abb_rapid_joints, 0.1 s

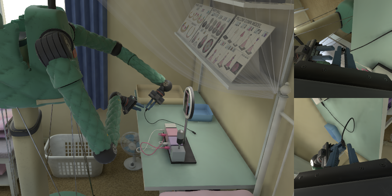R joints 22 12 -75 110 -32 -77 -1, 577 202 147, 87 18 -47, -50 27 -82, 25. L joints 63 45 -93 89 114 -89 -68, 634 229 132, -68 -29 -67, 73 -38 -57, 11. Torso joints 872. Base. Camera 213 -1445 959, 22 89 -40, 98 -22 5
T_ROB_R: MoveAbsJ [22.2,12.0,-74.6,109.6,-32.3,-77.0,-0.6], vmax, fine, tool0;
T_ROB_R: g_MoveTo 24.9;
T_ROB_L: MoveAbsJ [62.9,45.3,-92.6,88.6,114.3,-88.5,-68.2], vmax, fine, tool0;
T_ROB_L: g_MoveTo 10.7;
Set_torso [872.5];
Set_base [0.0,0.0,0.0];

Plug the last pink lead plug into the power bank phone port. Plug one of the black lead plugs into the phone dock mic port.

T_ROB_R: MoveAbsJ [22.4,12.1,-74.4,109.1,-32.1,-76.5,-0.5], vmax, fine, tool0;
T_ROB_L: MoveAbsJ [63.0,45.4,-92.6,88.6,114.4,-88.5,-68.2], vmax, fine, tool0;
T_ROB_L: g_MoveTo 0.0;
Set_base [0.0,0.1,0.0];
